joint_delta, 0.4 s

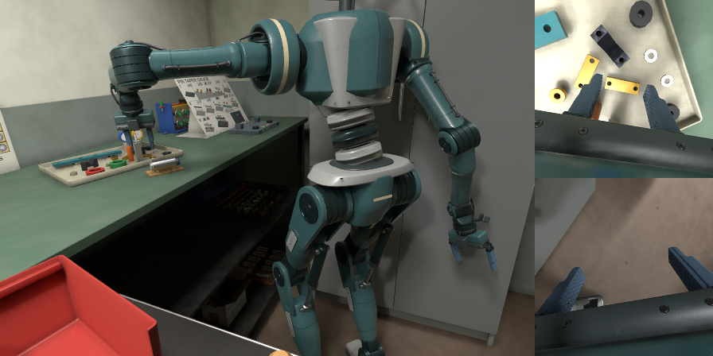R joints -42 6 27 57 10 -31 57, -155 -444 494, -27 -21 -94, -96 -5 29, 110. L joints 93 97 -101 96 92 -67 -15, 382 550 948, 25 -6 -97, -23 -97 0, 55. Torso joints 421. Base. Camera -726 567 1181, 87 -36 -34, -40 -91 -5

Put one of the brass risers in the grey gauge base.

L486496487498499527501500 B500500500
